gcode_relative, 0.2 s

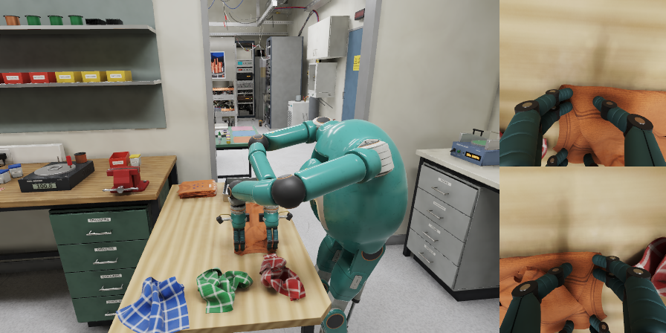R 333 105 19, 0 0 -100, 0 100 0, 29, tips 0 -24 145, 12 22 146, -12 22 147. L 458 96 20, 0 -1 -100, -1 -100 1, 29, tips 0 24 145, 12 -22 146, -12 -23 147. Base. Camera 501 1061 668, -9 -94 -32, -99 10 -2

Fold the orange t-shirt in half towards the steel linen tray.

T1 G91 G1 X-0.3 Y-1.3 Z-0.7 A0.0 B0.0 C0.0 S11.2
T1 M100 (thumb) 0.0 12.4 -4.2
T1 M100 (index) 0.0 -10.2 -2.8
T1 M100 (middle) 0.0 -10.3 -3.0
T2 G91 G1 X0.5 Y-0.5 Z0.2 A0.0 B0.0 C0.0 S12.8
T2 M100 (thumb) 0.0 -11.4 -3.2
T2 M100 (index) 0.0 8.1 -2.2
T2 M100 (middle) 0.0 8.6 -1.9
